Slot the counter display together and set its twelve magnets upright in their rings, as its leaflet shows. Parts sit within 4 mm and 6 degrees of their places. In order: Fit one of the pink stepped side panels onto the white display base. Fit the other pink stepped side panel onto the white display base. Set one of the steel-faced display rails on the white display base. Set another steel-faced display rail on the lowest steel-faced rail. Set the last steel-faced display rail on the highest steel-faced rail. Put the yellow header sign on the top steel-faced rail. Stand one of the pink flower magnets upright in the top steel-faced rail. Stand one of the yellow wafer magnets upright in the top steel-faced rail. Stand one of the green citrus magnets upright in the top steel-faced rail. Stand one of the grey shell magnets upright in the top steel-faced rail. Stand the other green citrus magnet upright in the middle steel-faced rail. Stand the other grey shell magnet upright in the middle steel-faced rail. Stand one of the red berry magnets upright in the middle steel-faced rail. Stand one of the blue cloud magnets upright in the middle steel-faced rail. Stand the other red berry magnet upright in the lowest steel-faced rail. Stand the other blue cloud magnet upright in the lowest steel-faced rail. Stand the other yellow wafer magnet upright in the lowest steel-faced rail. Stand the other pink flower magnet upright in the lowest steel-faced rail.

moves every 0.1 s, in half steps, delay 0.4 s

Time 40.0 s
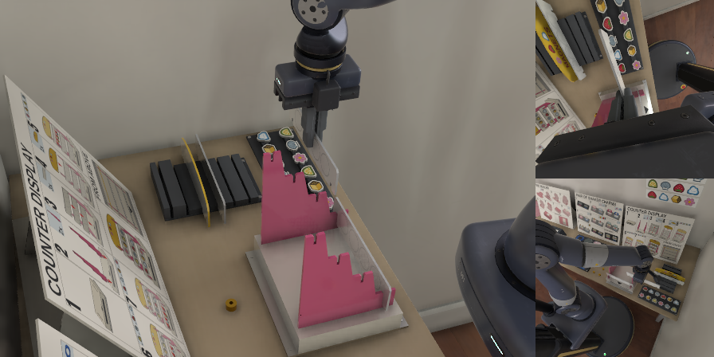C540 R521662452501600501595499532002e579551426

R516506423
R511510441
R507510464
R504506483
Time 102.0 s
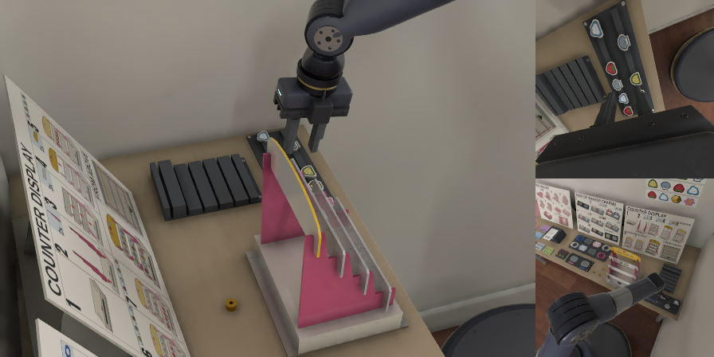C540 R516685479491600503596508528032e591574466

R500504500500500500500
hold
hold
R503510500
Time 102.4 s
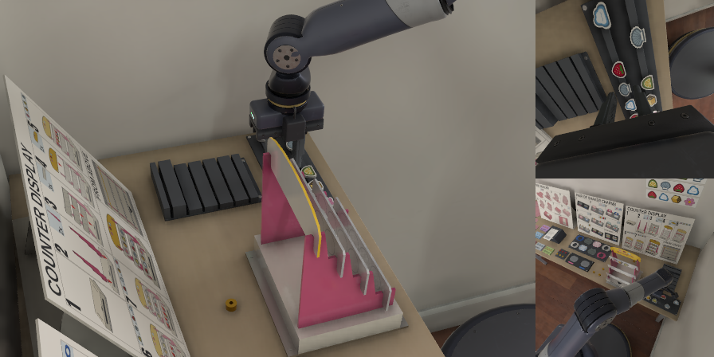C540 R511693478501600500595499532032e580587467

R504522499
R503524500
R503516500
R503508500
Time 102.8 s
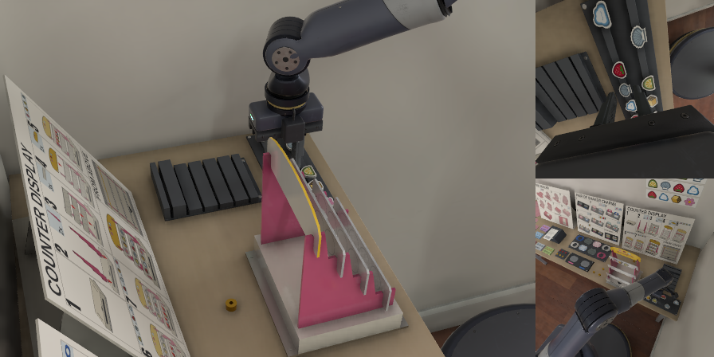C540 R511693478501600500595499532032e580588467

hold
hold
R500498500500500500486
hold
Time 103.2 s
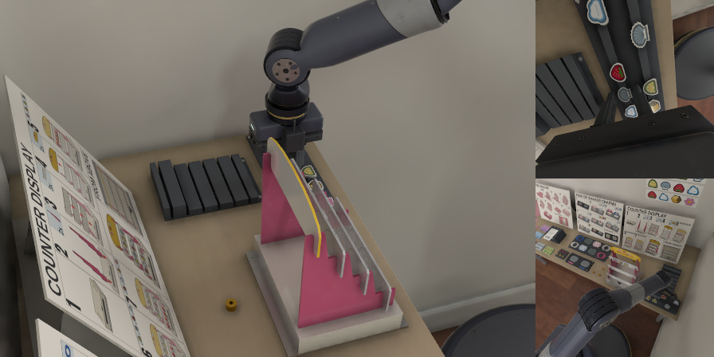C540 R511698478501600500595499532032e579590467

hold
R503498500
hold
R501498501500500500496
hold
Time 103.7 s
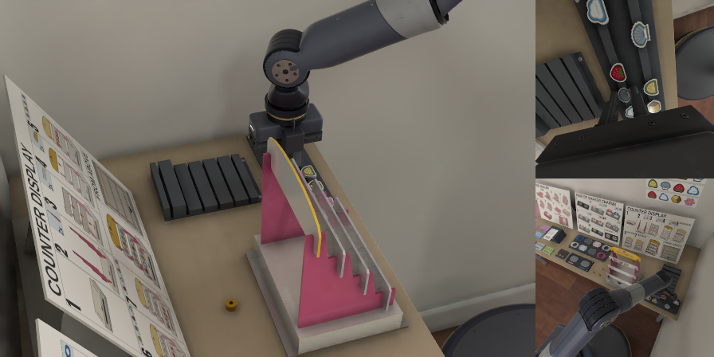C540 R511698478501600500595499532023e578590467

hold
R503498500
R503494500500500503500
R506476500500502503500
R511456503503502506500
R527442505505504517500
R544436506506508527500
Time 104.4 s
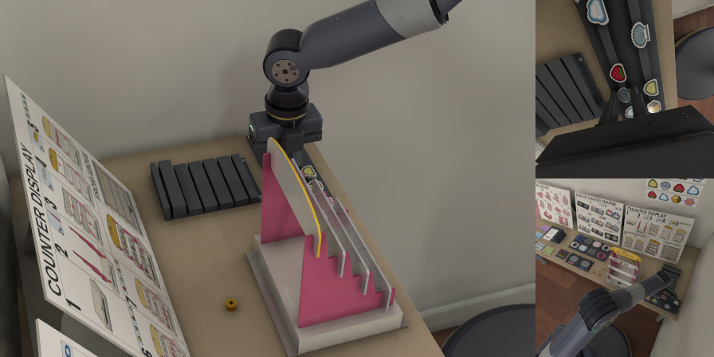C540 R511698478501600500595499532022e578590467

R551436499507508531500
R550442492507506534500
R546448485506504536500
R543452479504502534500
